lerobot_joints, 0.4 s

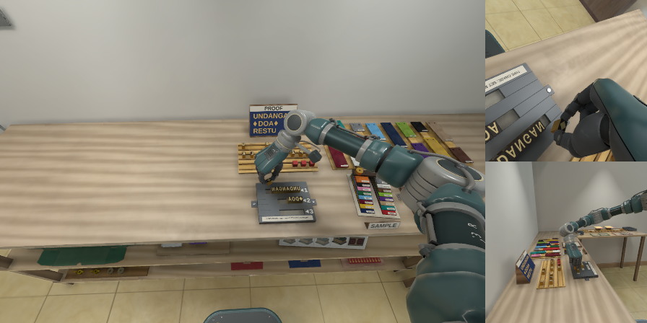R joints 65 41 -79 82 103 -73 -77, 514 -115 67, 3 -10 -99, -36 93 -10, 5, tips 15 34 124, 16 62 125, 7 46 63, -10 43 55, -22 42 51. Torso joints 736. Base. Camera 130 -8 651, 62 -3 -78, -5 -100 0
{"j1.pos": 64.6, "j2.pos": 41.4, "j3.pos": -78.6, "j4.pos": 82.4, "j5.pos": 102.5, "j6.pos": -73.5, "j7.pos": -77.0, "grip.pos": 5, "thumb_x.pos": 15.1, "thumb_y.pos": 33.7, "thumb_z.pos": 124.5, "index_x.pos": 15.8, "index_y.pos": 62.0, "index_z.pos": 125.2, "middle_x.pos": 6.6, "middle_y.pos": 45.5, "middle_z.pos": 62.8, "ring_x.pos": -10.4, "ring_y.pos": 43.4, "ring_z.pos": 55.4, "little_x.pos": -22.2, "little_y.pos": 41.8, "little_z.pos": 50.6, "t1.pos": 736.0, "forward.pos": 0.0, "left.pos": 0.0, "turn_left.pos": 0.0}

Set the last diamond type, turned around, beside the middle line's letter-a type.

{"j1.pos": 66.5, "j2.pos": 40.3, "j3.pos": -81.4, "j4.pos": 84.0, "j5.pos": 101.0, "j6.pos": -88.7, "j7.pos": -104.6, "grip.pos": 0, "thumb_x.pos": 16.1, "thumb_y.pos": 45.9, "thumb_z.pos": 120.7, "index_x.pos": 17.4, "index_y.pos": 51.0, "index_z.pos": 121.7, "middle_x.pos": 6.6, "middle_y.pos": 44.8, "middle_z.pos": 63.4, "ring_x.pos": -10.7, "ring_y.pos": 43.7, "ring_z.pos": 55.3, "little_x.pos": -21.7, "little_y.pos": 41.8, "little_z.pos": 50.5, "t1.pos": 735.7, "forward.pos": 0.0, "left.pos": 0.0, "turn_left.pos": 0.0}
